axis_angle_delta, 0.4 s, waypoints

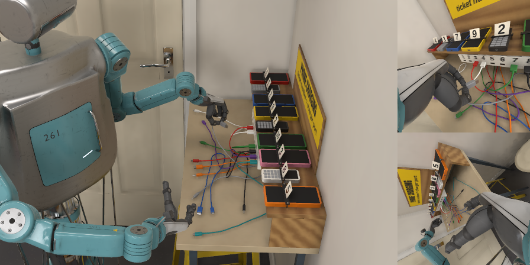R 432 125 201, -59 78 21, 35 48 -80, 96, tips 15 -12 123, 21 106 124, 4 106 125. L 204 577 118, 31 1 -95, 3 -100 0, 0, tips 18 -36 107, 19 -54 109, 6 -45 64. Base. Camera 1120 -567 1072, -55 62 -56, 74 67 0

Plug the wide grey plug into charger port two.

right position: 0.0 0.0 0.0; thumb: 0.0 0.0 0.0
left position: -0.5 5.3 -1.6; rotation: 0.00 0.00 1.00 23.3; gripper: 0.0; thumb: 0.1 -0.5 -0.3; index: 0.1 0.5 -0.3; middle: 0.0 0.0 -0.1
base: 0.0 0.0 0.0
